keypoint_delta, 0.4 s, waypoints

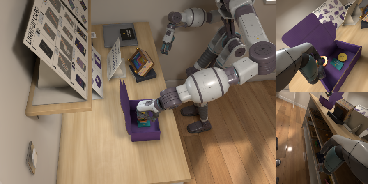R 237 1331 1782, -1 100 -1, -52 -1 -85, 43, tips 22 26 153, 30 90 155, 5 90 155. L 51 1144 942, 0 100 1, 94 0 -33, 0, tips 24 -45 134, 28 -68 136, 9 -55 81. Base. Camera 2063, 1 71 71, 100 -1 0

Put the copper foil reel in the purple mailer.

R500500500498500497502500505t500500500i500500500m500500500 L499565499501500496501500496t501497499i501504498m500500500 B500500500
